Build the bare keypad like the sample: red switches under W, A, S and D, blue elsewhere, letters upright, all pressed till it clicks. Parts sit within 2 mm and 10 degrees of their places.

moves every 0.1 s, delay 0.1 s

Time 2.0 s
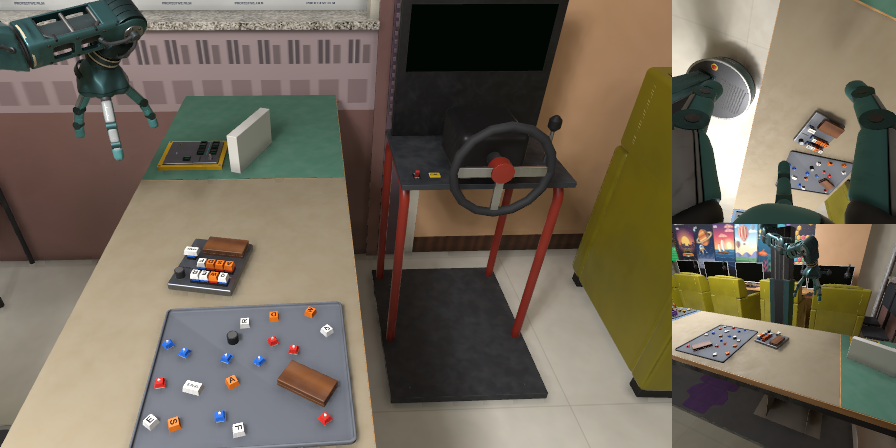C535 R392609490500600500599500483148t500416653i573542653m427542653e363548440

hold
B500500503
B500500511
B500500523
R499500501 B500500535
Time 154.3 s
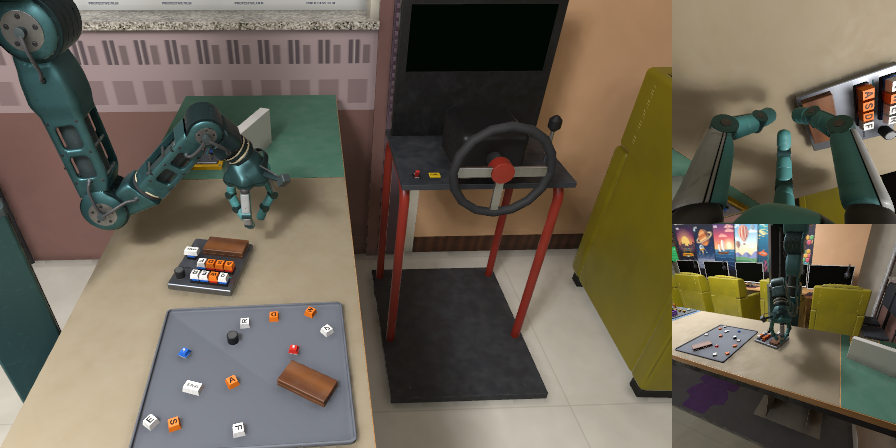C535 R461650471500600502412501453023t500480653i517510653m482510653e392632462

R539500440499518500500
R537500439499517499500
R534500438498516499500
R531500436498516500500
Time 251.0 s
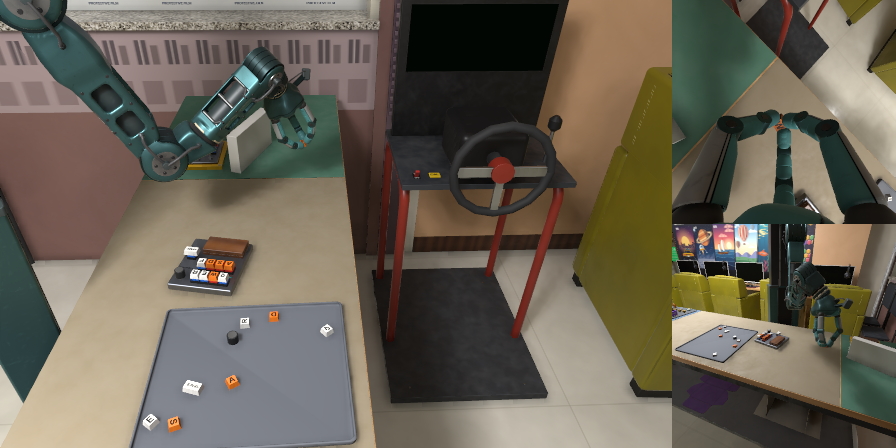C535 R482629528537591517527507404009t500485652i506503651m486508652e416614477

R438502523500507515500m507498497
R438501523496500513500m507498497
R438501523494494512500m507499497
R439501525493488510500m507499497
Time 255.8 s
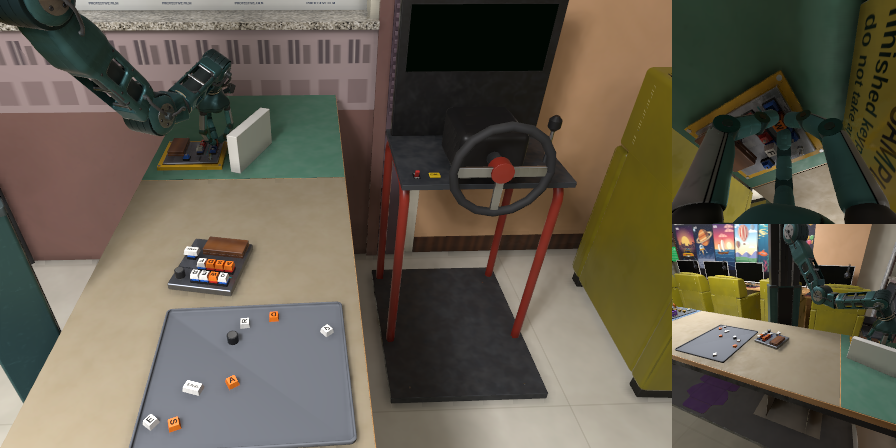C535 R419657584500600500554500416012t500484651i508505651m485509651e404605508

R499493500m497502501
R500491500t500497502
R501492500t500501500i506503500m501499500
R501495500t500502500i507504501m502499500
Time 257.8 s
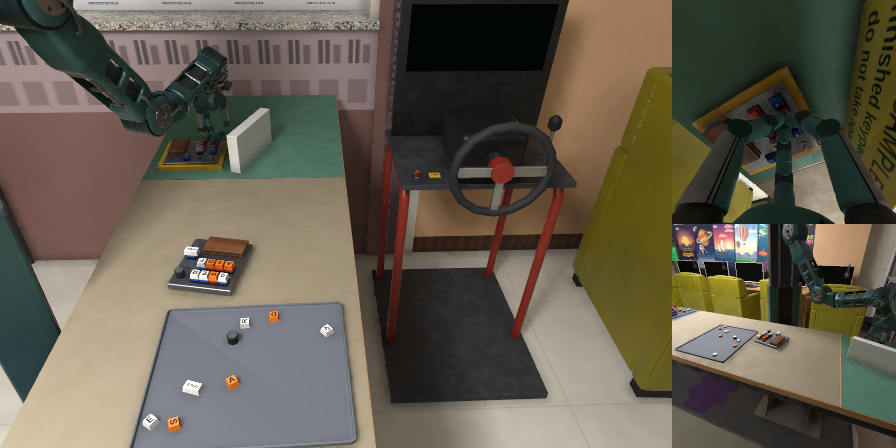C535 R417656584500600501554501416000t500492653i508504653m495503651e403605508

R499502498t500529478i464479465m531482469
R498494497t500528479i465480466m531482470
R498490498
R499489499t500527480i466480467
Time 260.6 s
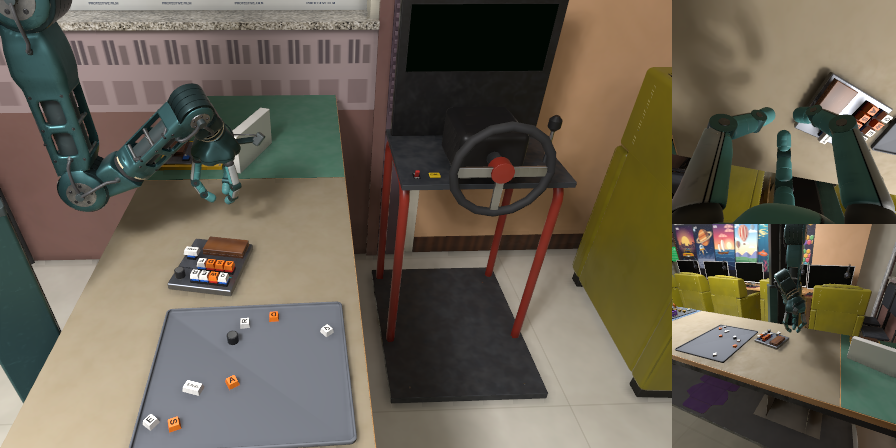C535 R444642482500600501475501403026t500479652i519511652m481511653e386621462

R545501447499521500500
R546500448499518500500
R547500448499516500500
R547500447499514499500
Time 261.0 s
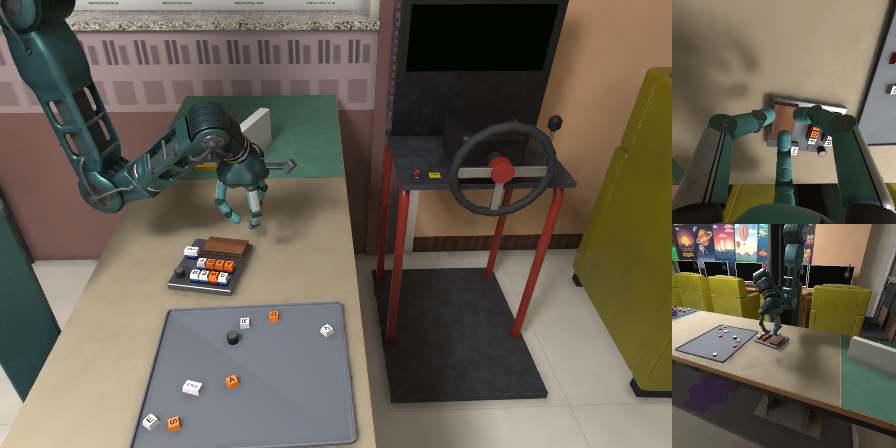C535 R461642461499600501448501415026t500479652i519511652m481511653e399620458

R546500447499512499500
R545500447499511499500
R545502446499510499500
R544504446499509499500
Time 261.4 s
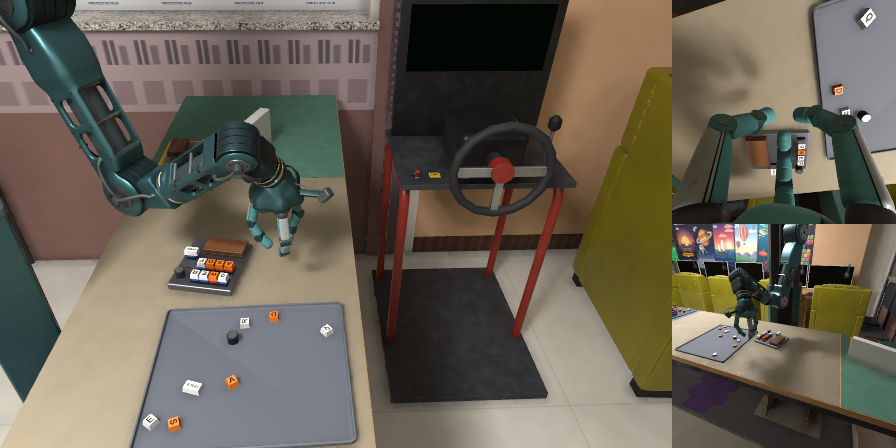C535 R479642439499600501433500425026t500479652i519511652m481511653e414615449

R541510447499508499500
R537516449499507499500
R528520460499506499500
R519521472499504499500
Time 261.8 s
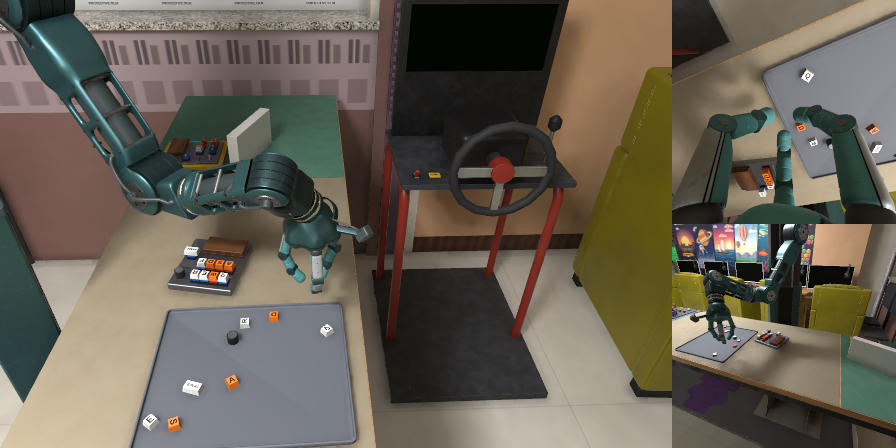C535 R495646418499600501425500434026t500479652i519511652m482511653e427606437

R511521483
R506520490499501499500
R503515495
R501510498
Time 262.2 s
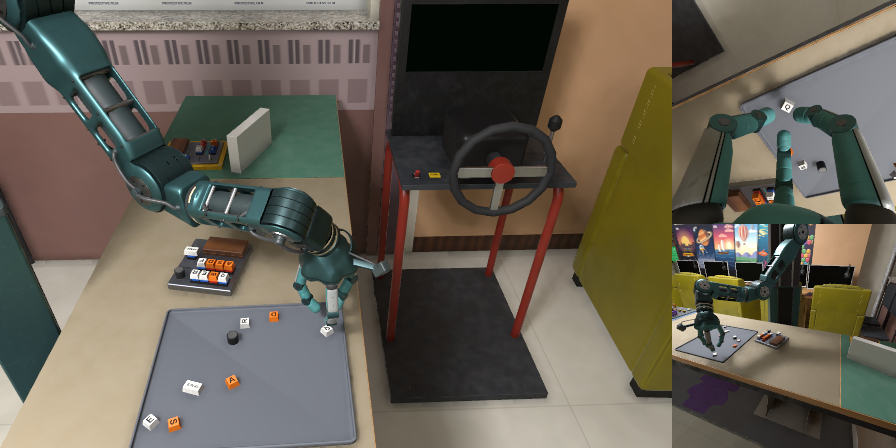C535 R501654410500600500423500436026t500479652i519511652m482511653e431602433

R501505500
R500504501
hold
hold
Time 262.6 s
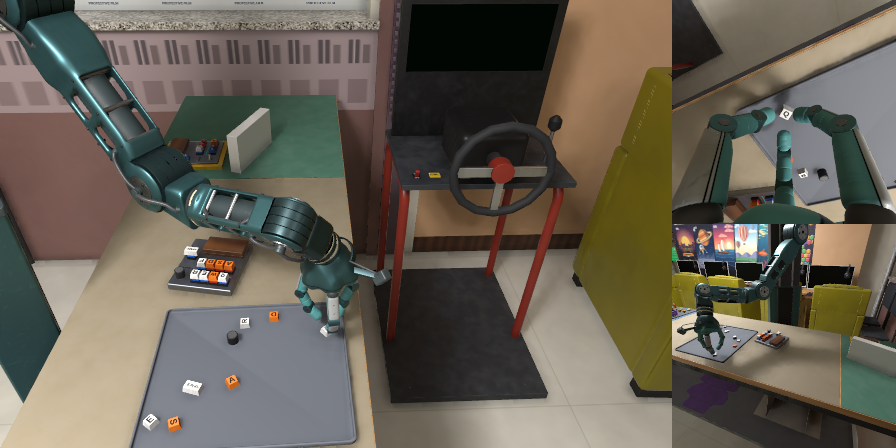C535 R501657409500600500423500437026t500479652i519511652m482511653e431602433

R500500500
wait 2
R500507500t500501500i499499500m502499499
R500513501500499500500t500503499i496498499m505497498
R500513501t500502500i498499500m502499500
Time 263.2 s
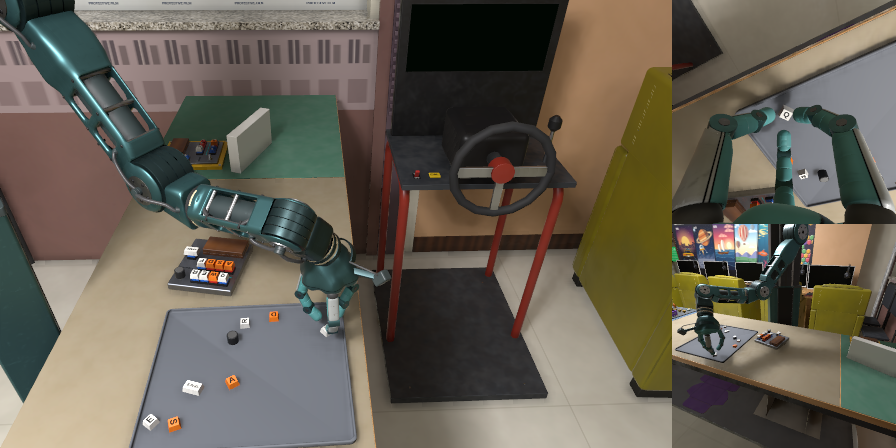C535 R501659409500600500423500437026t500479652i518511652m482511653e431602433

R500509500t500502499i498499499m502499499
R500506500t500503499i497498499m503498499
R500504500t500501500i499499500m501499500
Rt500502500i497498499m503498499
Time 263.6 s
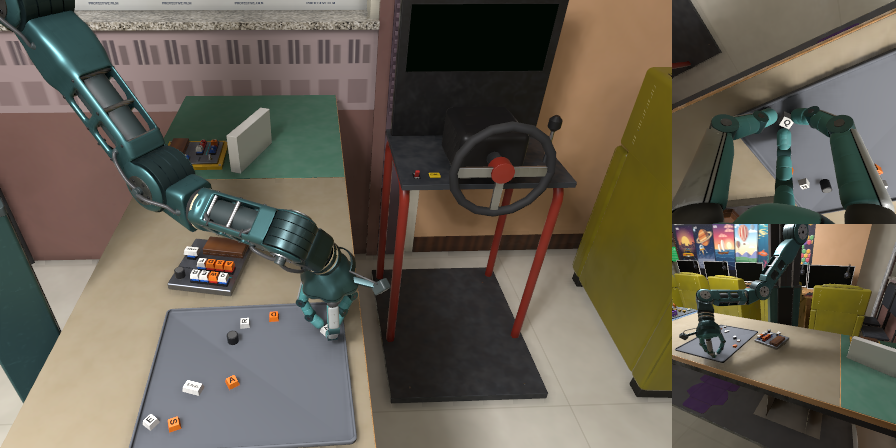C535 R501663409500600500423500436019t500482652i516509652m485509651e431602433

Rm502499499
Rt500499501i501501501m498501501
Rt500498501m497502502
Rt500501500i502501501
Rt500505500m499501500
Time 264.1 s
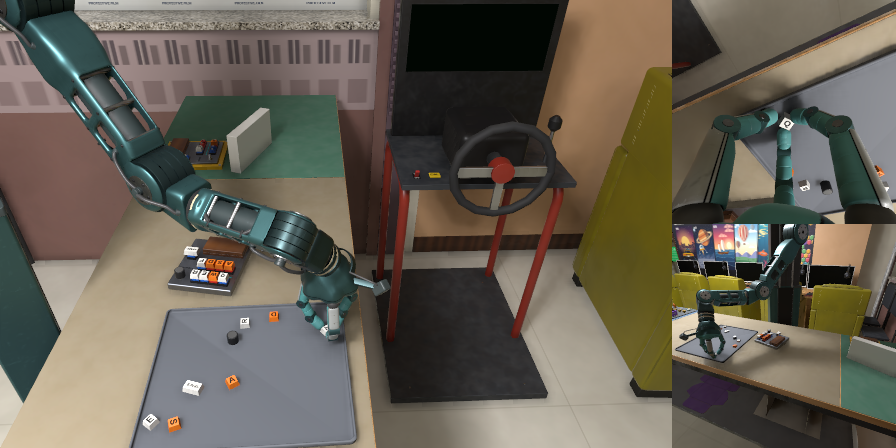C535 R501663409500600500423500436020t500482652i516509652m484509653e431602433

hold
Rt500504500
Rt500505500
hold
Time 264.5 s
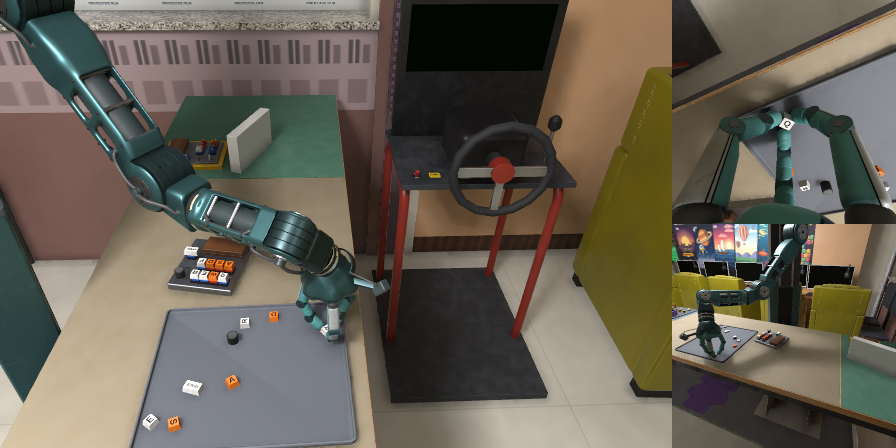C535 R501663409500600500423500436017t500488652i516509653m484509652e431602433

Rt500504500
Rt500505500
Rt500503500i499500500
Rt500503498i495497498m505497498
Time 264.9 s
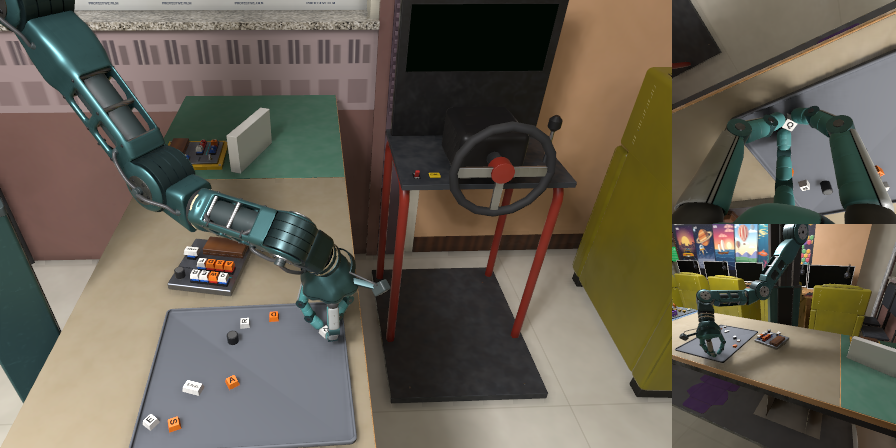C535 R501663409500600500423500436013t500493652i516509653m484509652e431602433

Rt500502500i498499500m501499500
Ri496498500m503498500
Rt500501500i498499499m501499500
Rt500502498i495497497m504497498
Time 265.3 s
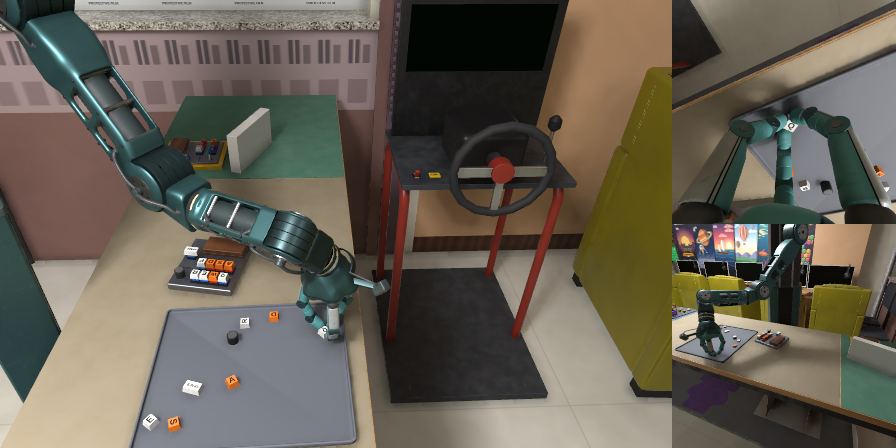C535 R501663409500600500423500436009t500495652i514508653m485509652e431602433

hold
Rt500504499i495497498m506497498
hold
Rt500503499m505497498
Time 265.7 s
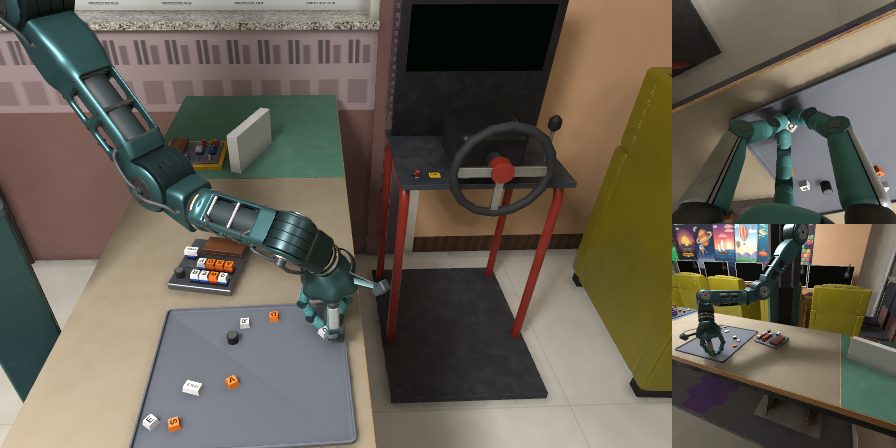C535 R501663409500600500423500436007t500496652i514508652m486508652e431602433

hold
hold
R500498500
R500495500
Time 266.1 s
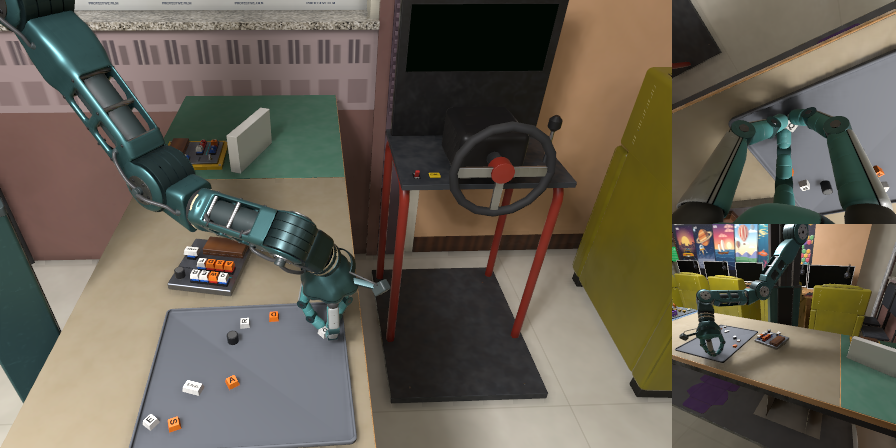C535 R501663409500600500423500436007t500496652i514508652m486508652e431602433

R500491500
R499488501
R498480505
R497473511500499500500
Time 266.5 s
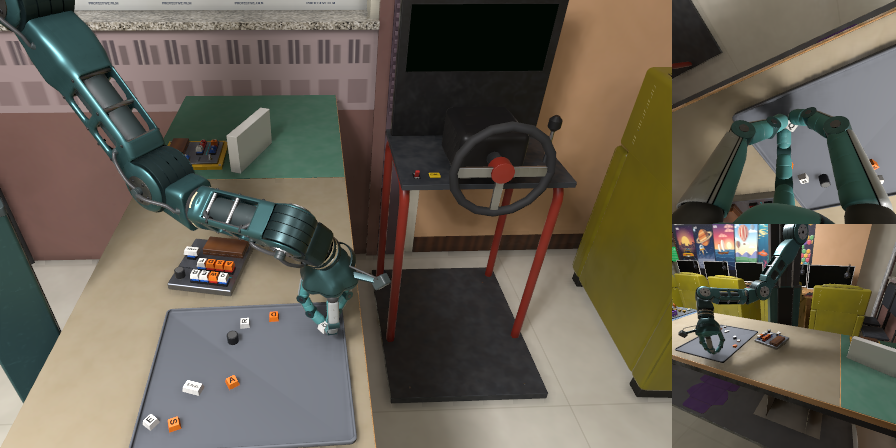C535 R501659409500600500423500436007t500496652i514508652m486508652e431602433

R492469525500497500500
R486470539501495501500
R480474550501494501500
R475480555500494501500
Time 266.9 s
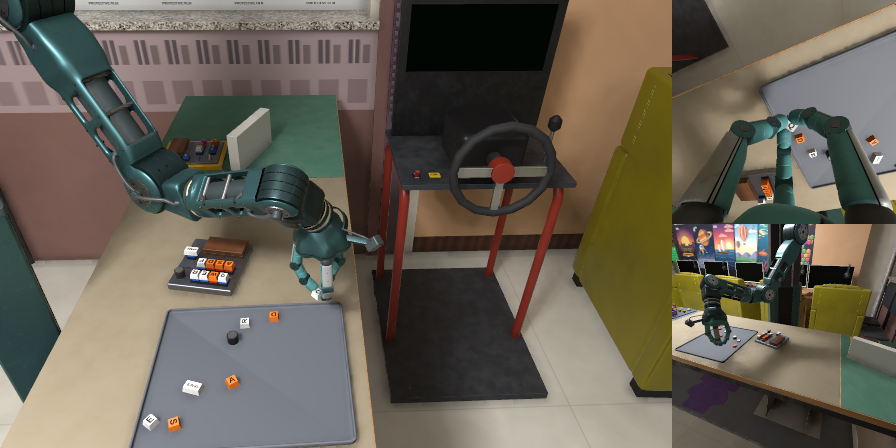C535 R497647421500600500426500432007t500496652i514508652m486508652e428606438

R470488557500494501500
R466493557501494501500
R463497556501493501500
R462499555501493500500
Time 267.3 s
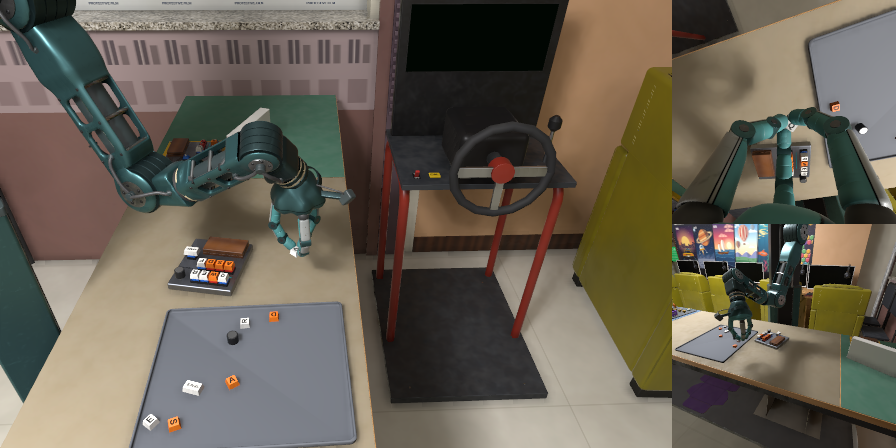C535 R485642444500600500432500426007t500496652i514508652m486508652e419613449

R461500554500493500500
R459501553500492501500
R458501552501490501500
R457501551501489501500
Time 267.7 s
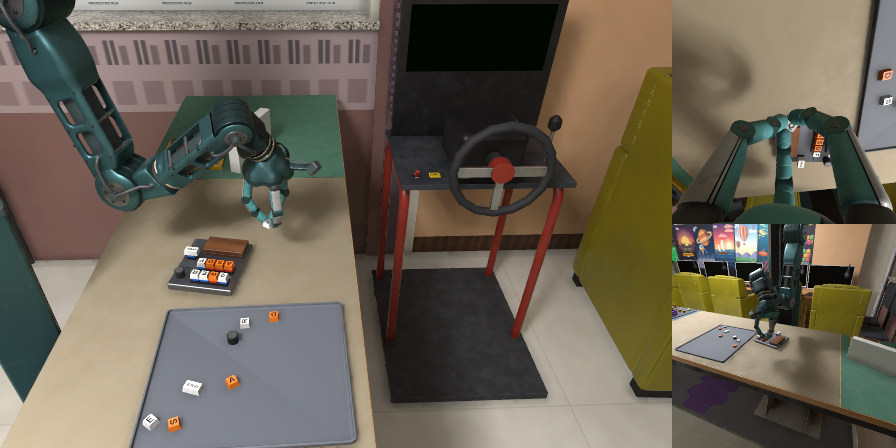C535 R469642466500600499441500419007t500496652i514508652m486508652e405619458

R457500551501488501500
R457500551501487501500
R458500551501485500500m506497497
R458501552501483500500
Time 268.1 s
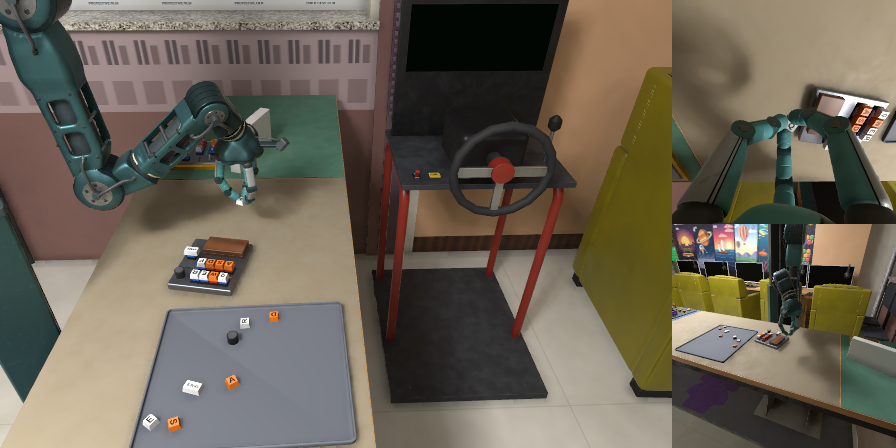C535 R452642487500600499455500410007t500496652i514508652m486508652e392621462

R459501553501482501500
R460500553501482501500
R462500554501483501500
R464500556501484501500
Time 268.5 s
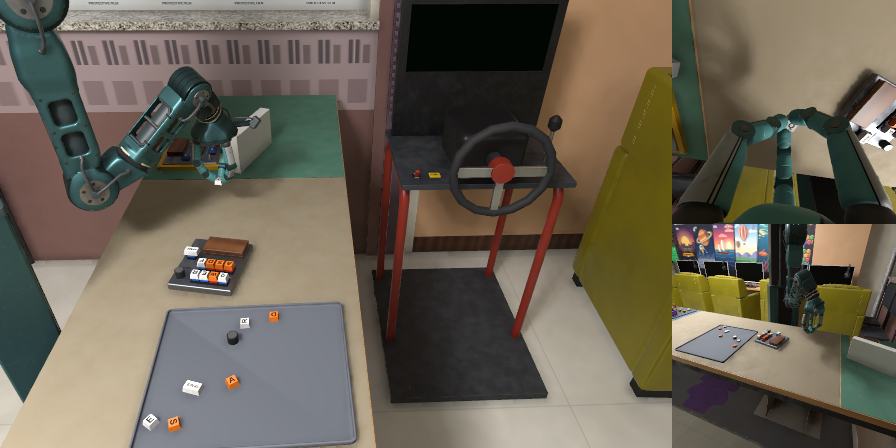C535 R436642508501600499479499402007t500496652i514508652m486508652e386621462

R467500559501485501500
R469500560501486500500
R472501562501489500500
R476500563501491501500
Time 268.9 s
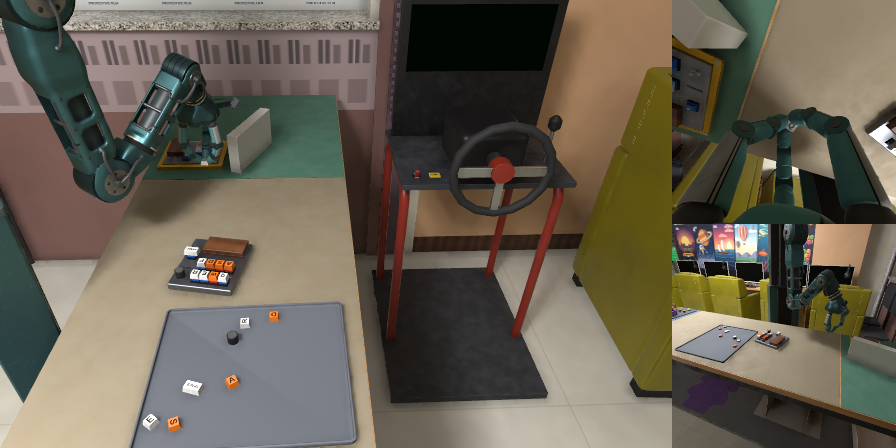C535 R423642531501600499499499400007t500496652i514508652m486508652e390621468

R480500565501494501500
R484500566501496501500
R489500567
R494501567502500500500
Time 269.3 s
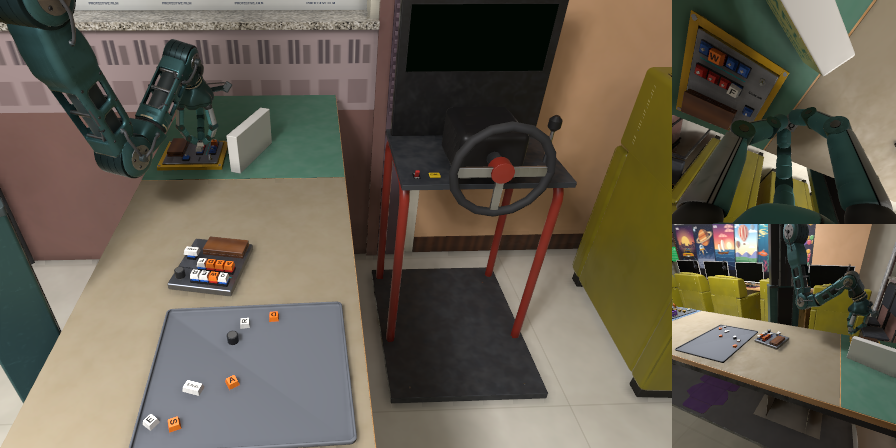C535 R415642557500600499507499400007t500496652i514508652m486508652e395617485

R499505565502501500500
R503509561501502500500
R505512549501502500500
R505514536
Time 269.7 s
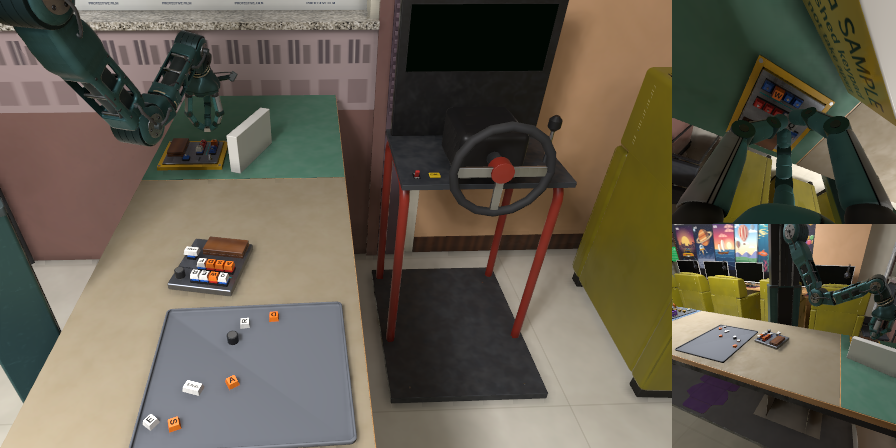C535 R415645582499600499505499400007t500496652i514508652m486508652e398609504

R504516522502501499500
R503516514
R502514507
R501511503
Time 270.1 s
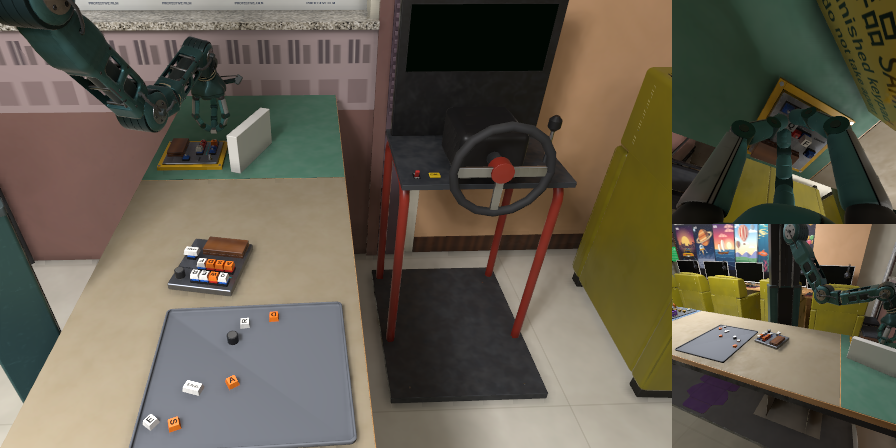C535 R417651591500600500504500400007t500496652i514508652m486508652e399604511

R501507501
R501505500
hold
R500501499
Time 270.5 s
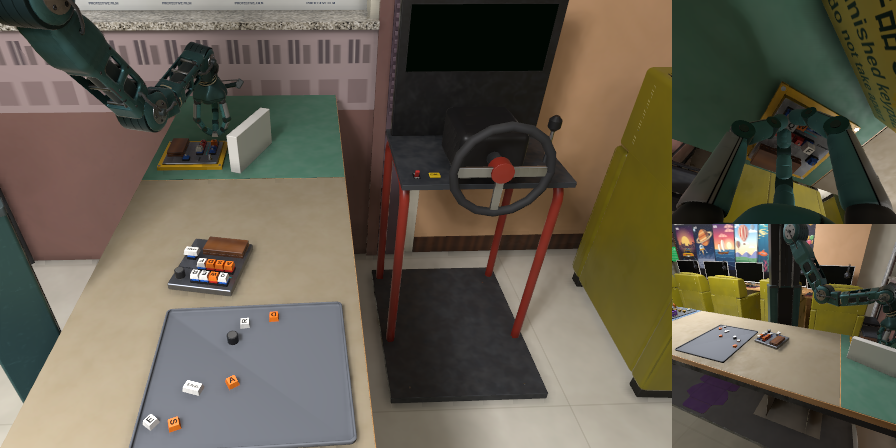C535 R417654591500600500504500400007t500496652i514508652m486508652e399604511

hold
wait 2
R499501499
R498502498
R498505499499500501500
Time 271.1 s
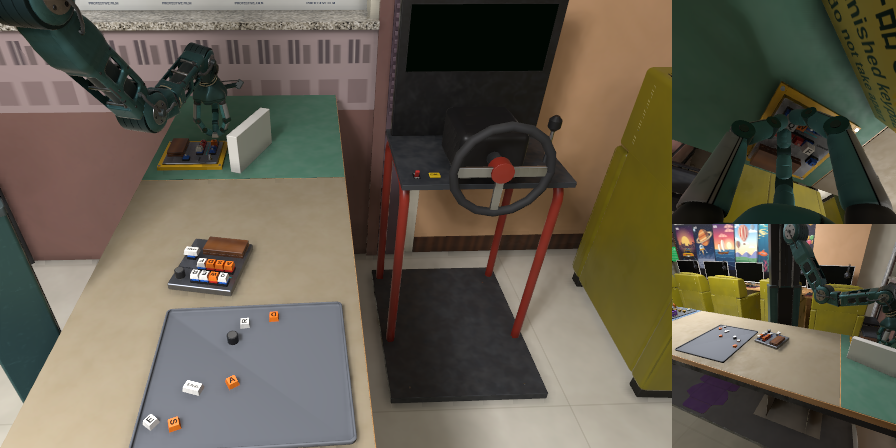C535 R417654591500600500504500400007t500496652i514508652m486508652e399605510

R499506500
R500506500500500500500
R500505499
R500504500
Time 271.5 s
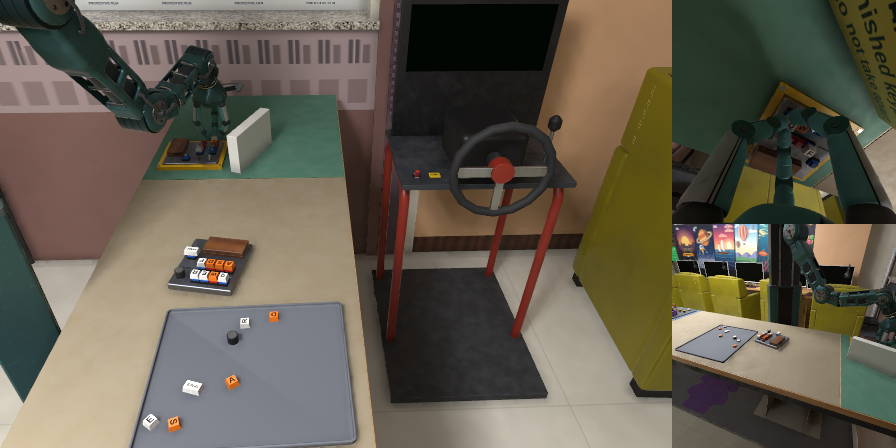C535 R416656591500600500504500400007t500496652i514508652m486508652e399605510

R500503500
hold
hold
hold
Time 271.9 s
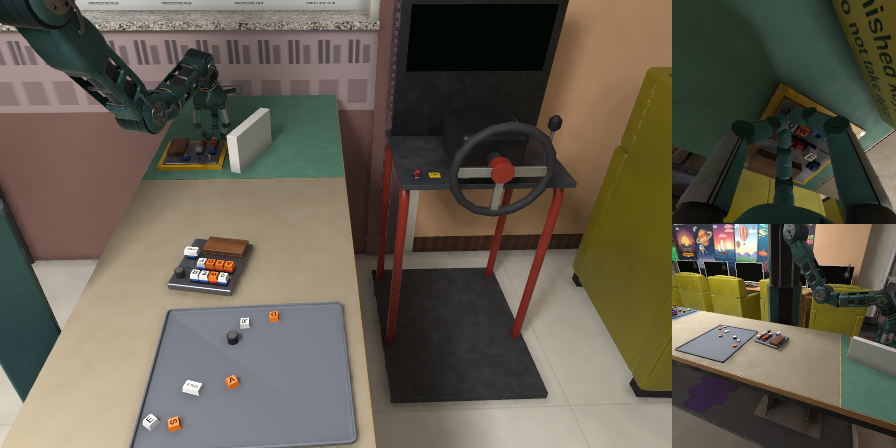C535 R416657591500600500504500400007t500496652i514508652m487508652e399605510

Rt500501500i497498499m503499499
Rt500501500i499500500m501500500
Rt500499500i501500500m499501500
Rt500498500i502501500m498501500
Rt500497500i502501500m498501500
Rt500497500i503502500m497502500
Rt500490500i505503500m496503500
Rt500489500m497502500
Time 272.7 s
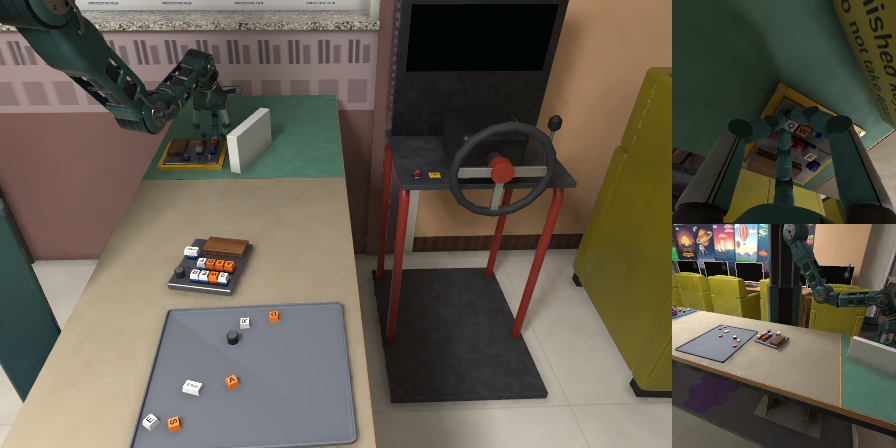C535 R416658591500600500504500400013t500493652i516509653m484509652e399605510

Ri501501500m499500500
Ri498499500m502499500
R500498501i497498500m503498500
R500494500i496498500
